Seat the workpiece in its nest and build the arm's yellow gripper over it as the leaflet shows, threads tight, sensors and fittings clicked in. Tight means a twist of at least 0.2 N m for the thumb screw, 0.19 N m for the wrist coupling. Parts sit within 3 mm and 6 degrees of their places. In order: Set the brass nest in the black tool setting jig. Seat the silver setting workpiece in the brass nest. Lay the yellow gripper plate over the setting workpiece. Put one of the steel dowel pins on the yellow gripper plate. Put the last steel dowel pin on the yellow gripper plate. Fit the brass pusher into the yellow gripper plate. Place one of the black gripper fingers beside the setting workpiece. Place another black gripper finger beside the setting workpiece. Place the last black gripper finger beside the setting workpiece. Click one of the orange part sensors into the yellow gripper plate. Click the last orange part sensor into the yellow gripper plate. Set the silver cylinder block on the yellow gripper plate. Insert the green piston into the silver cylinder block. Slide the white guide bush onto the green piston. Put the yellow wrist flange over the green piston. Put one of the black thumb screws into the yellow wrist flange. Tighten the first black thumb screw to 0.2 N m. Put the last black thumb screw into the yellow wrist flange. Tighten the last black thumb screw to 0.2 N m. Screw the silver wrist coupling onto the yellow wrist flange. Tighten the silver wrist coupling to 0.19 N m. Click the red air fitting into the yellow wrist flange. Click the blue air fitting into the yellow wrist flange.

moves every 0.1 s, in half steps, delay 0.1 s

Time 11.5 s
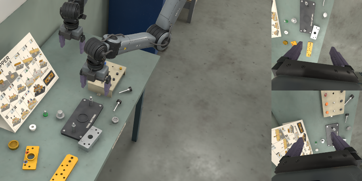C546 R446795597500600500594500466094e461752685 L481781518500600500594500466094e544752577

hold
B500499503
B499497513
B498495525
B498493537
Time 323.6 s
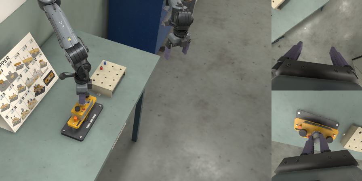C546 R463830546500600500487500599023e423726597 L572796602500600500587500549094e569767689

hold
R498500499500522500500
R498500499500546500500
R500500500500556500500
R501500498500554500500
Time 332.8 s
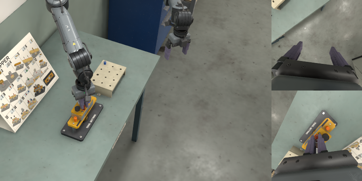C546 R466830537500600500414500449012e433726592 L572796602500600500587500549094e569767688

R502506501
R503508500
R500510500
R500512500
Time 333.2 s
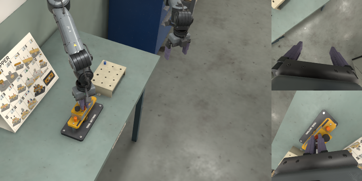C546 R466832537500600500414500449012e435726592 L572796602500600500587500549094e569767688

R500512500
R500512500
R500516500
hold
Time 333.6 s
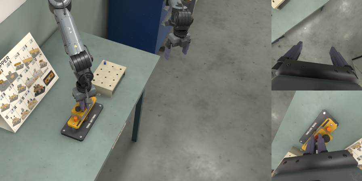C546 R466834537500600501414500449012e436727592 L572796602500600500587500549094e569767688

hold
hold
R500500500
R500498500
hold
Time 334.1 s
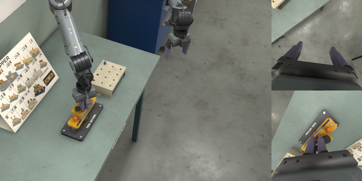C546 R466834537500600500414500449012e436727592 L572796602500600500587500549094e569767688

hold
hold
R501496498
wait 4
R501498498
R501500498500500500514
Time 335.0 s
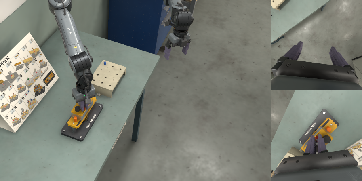C546 R466834537500600500414500449012e436727592 L572796602500600500587500549094e569767688

R501500498500500500505
hold
hold
hold
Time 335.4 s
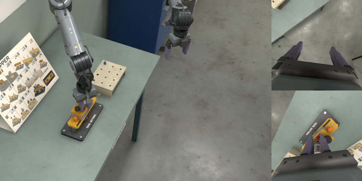C546 R467834538500600501414501449026e436727592 L573796602500600500587500549094e569767689

hold
R497502500
hold
hold
